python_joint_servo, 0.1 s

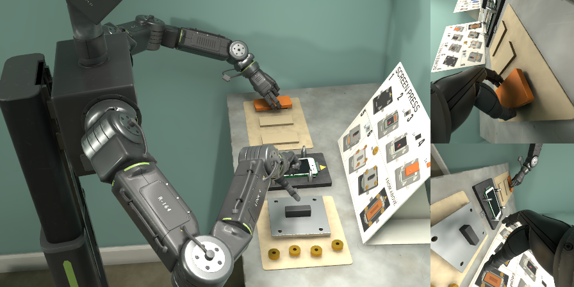R joints 41 61 -55 130 50 -49 -26, 465 -145 131, 56 -9 -82, 16 99 0, 81, tips 13 -11 103, 20 89 104, 5 90 105, -8 34 55, -18 33 50. L joints 48 66 -68 76 121 -37 -106, 560 391 23, 49 11 -87, -22 97 0, 56, tips 13 -6 104, 20 -72 105, 5 -76 105, -8 -34 55, -18 -33 49. Torso joints 771. Base. Camera 144 -1103 992, 12 80 -59, 98 -19 -7
right.servo_j([0.708, 1.070, -0.959, 2.277, 0.865, -0.863, -0.455])
right.gripper.move(0.081)
right.move_thumb(0.013, -0.011, 0.103)
right.move_index(0.020, 0.089, 0.104)
right.move_middle(0.005, 0.090, 0.105)
right.move_ring(-0.008, 0.034, 0.055)
right.move_little(-0.018, 0.033, 0.050)
left.servo_j([0.846, 1.152, -1.192, 1.320, 2.113, -0.653, -1.851])
left.gripper.move(0.056)
left.move_thumb(0.013, -0.006, 0.104)
left.move_index(0.020, -0.072, 0.105)
left.move_middle(0.005, -0.076, 0.105)
left.move_ring(-0.008, -0.034, 0.055)
left.move_little(-0.018, -0.033, 0.049)
torso.move(0.771)
base.move(0.000, 0.000, 0.000)

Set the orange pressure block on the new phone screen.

right.move_thumb(0.013, -0.010, 0.103)
right.move_index(0.019, 0.089, 0.104)
right.move_little(-0.018, 0.032, 0.050)
left.servo_j([0.868, 1.165, -1.206, 1.338, 2.107, -0.656, -1.830])
left.gripper.move(0.040)
left.move_thumb(0.013, -0.019, 0.104)
left.move_index(0.019, -0.067, 0.105)
left.move_middle(0.005, -0.070, 0.105)
left.move_ring(-0.008, -0.034, 0.052)
left.move_little(-0.017, -0.033, 0.047)
